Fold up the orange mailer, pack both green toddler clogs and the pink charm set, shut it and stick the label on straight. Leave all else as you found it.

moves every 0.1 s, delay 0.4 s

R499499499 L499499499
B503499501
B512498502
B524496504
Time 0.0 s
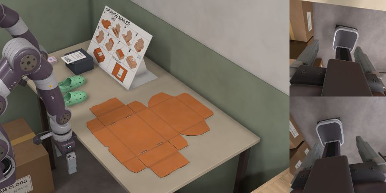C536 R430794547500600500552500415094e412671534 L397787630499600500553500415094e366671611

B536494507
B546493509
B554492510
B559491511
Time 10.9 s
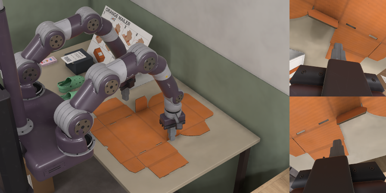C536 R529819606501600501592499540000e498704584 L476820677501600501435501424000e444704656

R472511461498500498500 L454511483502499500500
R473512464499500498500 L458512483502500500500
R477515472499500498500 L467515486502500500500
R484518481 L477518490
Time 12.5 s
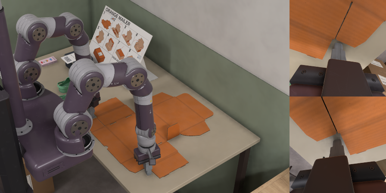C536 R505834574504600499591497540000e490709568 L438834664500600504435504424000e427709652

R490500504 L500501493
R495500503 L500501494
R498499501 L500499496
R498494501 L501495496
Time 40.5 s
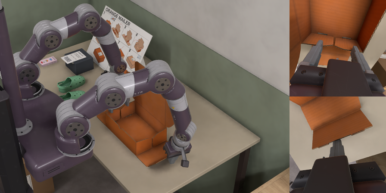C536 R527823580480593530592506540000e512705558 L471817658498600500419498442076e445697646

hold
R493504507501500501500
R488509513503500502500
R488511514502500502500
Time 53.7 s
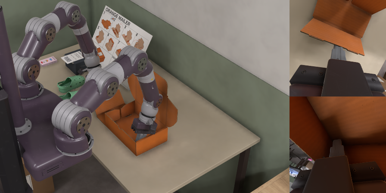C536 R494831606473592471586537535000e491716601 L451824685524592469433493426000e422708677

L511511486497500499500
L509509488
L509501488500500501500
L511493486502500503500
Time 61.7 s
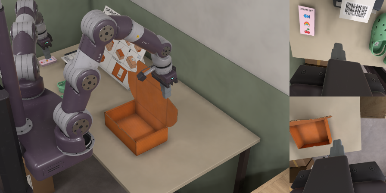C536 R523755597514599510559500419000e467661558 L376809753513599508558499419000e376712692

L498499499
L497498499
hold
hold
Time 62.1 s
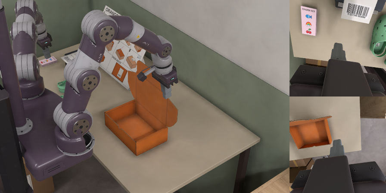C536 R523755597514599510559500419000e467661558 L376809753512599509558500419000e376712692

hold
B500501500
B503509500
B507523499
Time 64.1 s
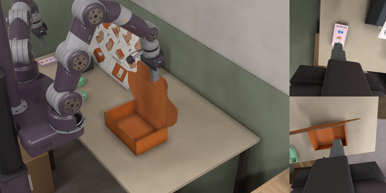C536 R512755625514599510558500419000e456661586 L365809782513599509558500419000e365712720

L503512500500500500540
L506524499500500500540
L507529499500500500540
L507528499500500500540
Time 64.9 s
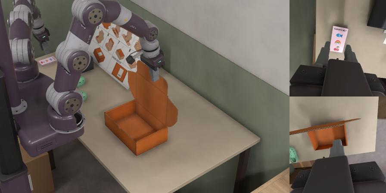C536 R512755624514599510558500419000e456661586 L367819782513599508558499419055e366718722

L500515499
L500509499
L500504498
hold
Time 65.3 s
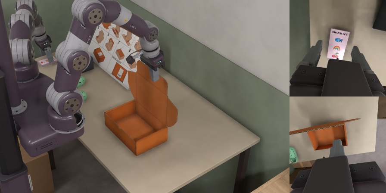C536 R512755624514599510558500419000e456661586 L368829782513599509558500419078e366727723

hold
hold
hold
hold
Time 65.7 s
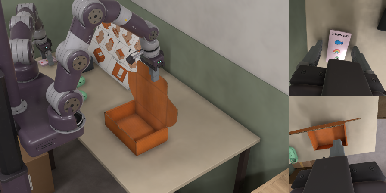C536 R512755624514599510558500419000e456661586 L368833782513599509558500419078e366731723

L500497499
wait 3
L500499499500500500465
hold
hold
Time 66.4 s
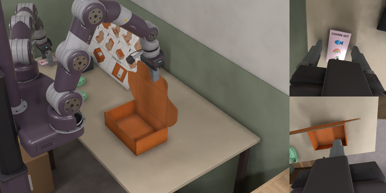C536 R512755624514599510558500419000e456661586 L368833782513599509558500419078e366731723

hold
hold
L500498498500500500492
L499486498
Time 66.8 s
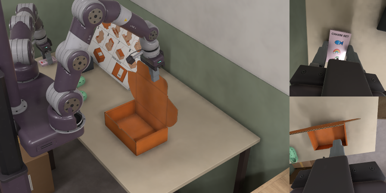C536 R512755624514599510558500419000e456661586 L368833782513599509558500419049e367731723

L498465498
L501451493499500502500
L505451483496500505500
L515463473495500505500
L527481466497500503500
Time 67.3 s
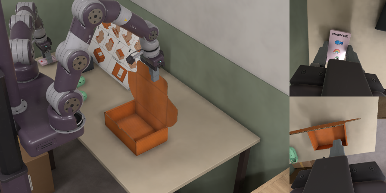C536 R512755625514599510558500419000e456661586 L368829782513599509558500419048e366729723

L536493461
L538497459
L538497458
L538498458
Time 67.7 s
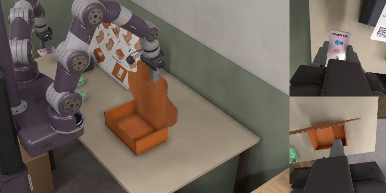C536 R512755624514599510558500419000e456661586 L372812774507600506558501419048e370710719

L539498458
L539498458
L539498458
L538498459499499499500
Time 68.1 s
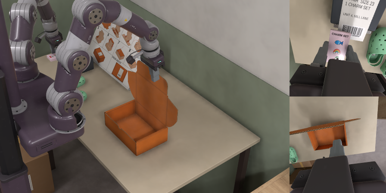C536 R512755624514599510558500419000e456661586 L388811758506600506558501419048e380699713

L539498458
L539498458
L538498459
L538499459
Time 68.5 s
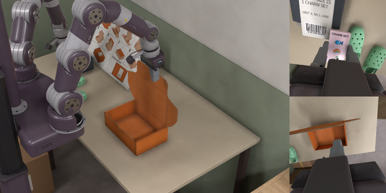C536 R512755624514599510558500419000e456661586 L405810741506600506558501419048e390692706

L539498459
L539498459
L539498458
L539498458
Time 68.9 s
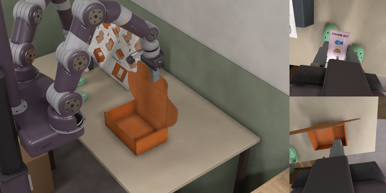C536 R512755624514599510558500419000e456661586 L421810724506600506559501419048e402688698

L539498458
L539498458
L539498458499499499500
L538498459
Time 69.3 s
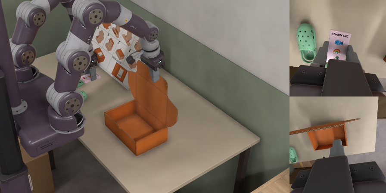C536 R513755624514599510558500419000e456661586 L437809707506600506559501419048e415687688

L538498459500500497500
L538499458502500494500
L529499467503500494500
L514499482
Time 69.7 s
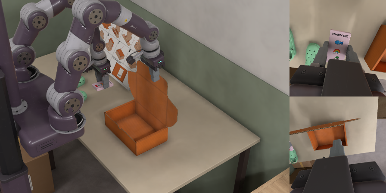C536 R513755624514599510558500419000e456661586 L453809691506600506560501420048e425687675

hold
hold
hold
hold
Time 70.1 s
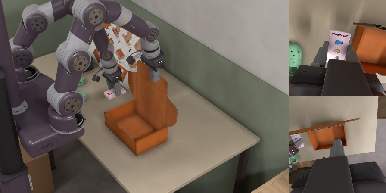C536 R513755624514599510558500419000e456661586 L467808676512599510560501420048e431688663

hold
L499500500
hold
hold
hold
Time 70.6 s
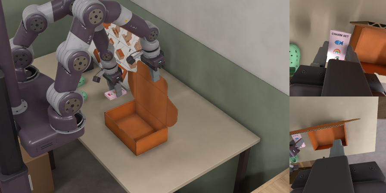C536 R513755624514599510558500419000e456661586 L467808676512599509560500420048e432688662

B499496500
B496484499
B493469497
L501498495 B490456496
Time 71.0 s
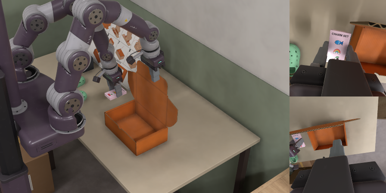C536 R513755624514599510558500419000e456661586 L467809676512599509560500420048e432688662

B489451496
B490454497
B492465498
B495480499
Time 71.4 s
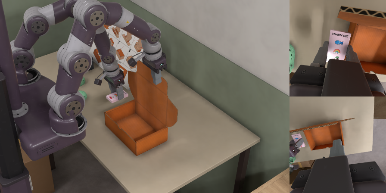C536 R516755617514599509558499418000e458661579 L471809669513599508559499420048e434688656

hold
hold
hold
hold
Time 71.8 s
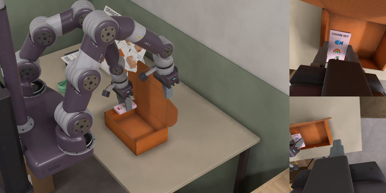C536 R525755596514598511557501418000e466661562 L480808649512599510559501419048e443688638

hold
hold
hold
hold
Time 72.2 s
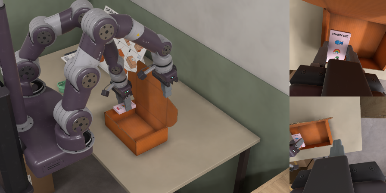C536 R524755598514599510557500418000e467661560 L479809651512599509559500419048e443688637

L500517503
L501534504
L501538503
L501533502
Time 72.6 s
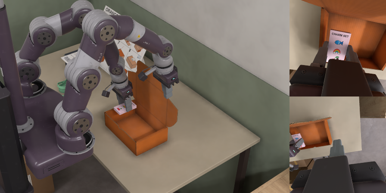C536 R524755597514599510557500418000e467661560 L479808650512599509559500419048e443688636

L499529501
L498525500
L499518499
L500509499
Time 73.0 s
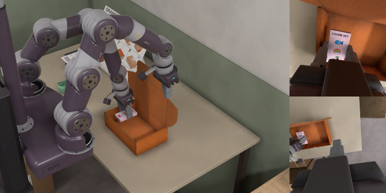C536 R524755597514599510557500418000e467661560 L480821651512599509559500419048e448698638

L499504500
L499502500
L499501500
hold
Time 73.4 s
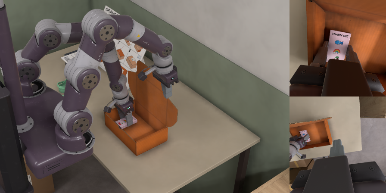C536 R524755597514599510557500418000e467661560 L480831651512599509559500419048e450708639

hold
L499501500500500499510
L499501500500500499507
L498497500
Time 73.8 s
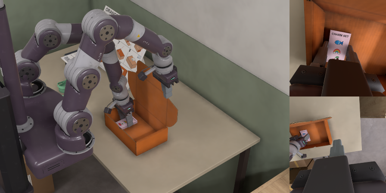C536 R524755597514599510557500418000e467661560 L480832651512599509559500419048e450710639

L498481499
L499466499499500501500
L499458500498500504500
L496459501496500506500
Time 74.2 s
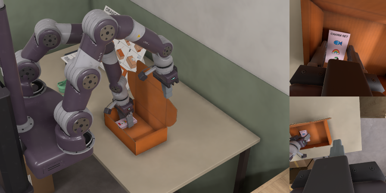C536 R524755597514599510557500418000e467661560 L480832651513599509559500419055e449710639

L484467507496501506500
L470476514497501504500
L457486521498501503500
L451495524498501503500
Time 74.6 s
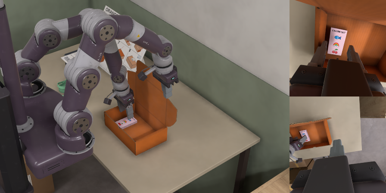C536 R524755597514599510557500418000e467661560 L480818652510599508559500419055e449698639

L449500527498500504500
L450502529498500504500
L452503531
L452504532499501503500
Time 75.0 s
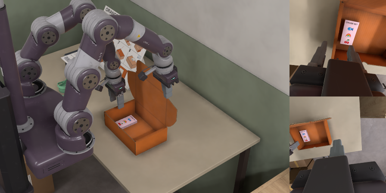C536 R524755597514599510557500418000e467661560 L467810658505600503557500418055e442688644

L453505533499501504500
L453506534
L453505535501500500500
L454505534502500498500
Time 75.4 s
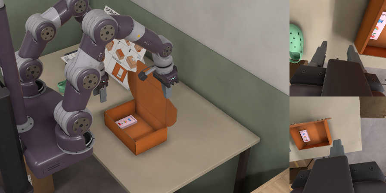C536 R524755597514599510557500418000e467661560 L447811671502600500557499418055e433686656

L454505534
L457505531500501501500
L471503519500501502500
hold
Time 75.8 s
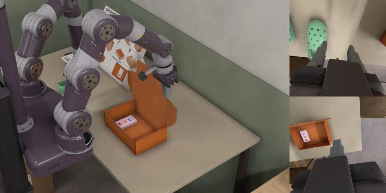C536 R524755597514599510557500418000e467661560 L428813685501600499556499417055e420688669

L498499500
hold
hold
hold
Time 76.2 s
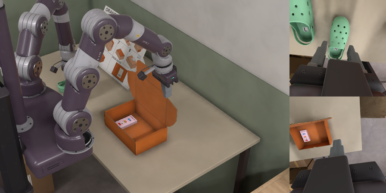C536 R523755598514599510557500418000e467661560 L414815696501600499555499417055e407690678

hold
L500499498
hold
hold
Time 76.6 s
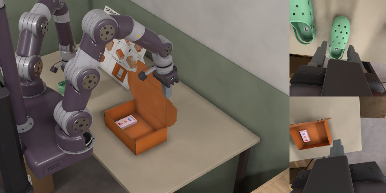C536 R524755597514599510557500418000e467661560 L414815695500600500556500417055e407690678

hold
L499510497500500500533
L499522495
L499527496
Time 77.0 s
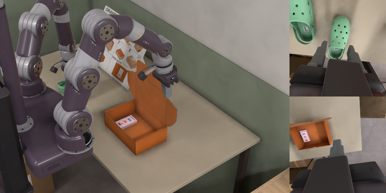C536 R524755597514599510557500418000e467661560 L414815695500600500555500417055e408690678

L500525498
L500521499
L499517499
L499509499
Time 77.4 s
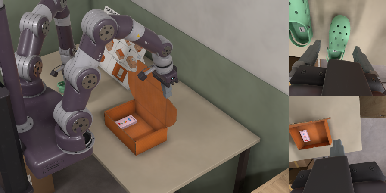C536 R524755597514599510557500418000e467661560 L414821694500600499555500417088e409694680

hold
L500499499
hold
L500499500500500500460
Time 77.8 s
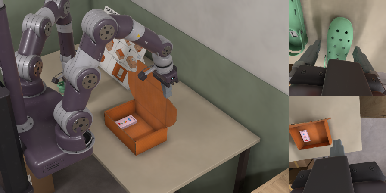C536 R524755597514599510557500418000e467661560 L414830694500600499555500417088e410703684

L500499499500500500460
L499499499500500500460
L499499499500500500479
hold
hold
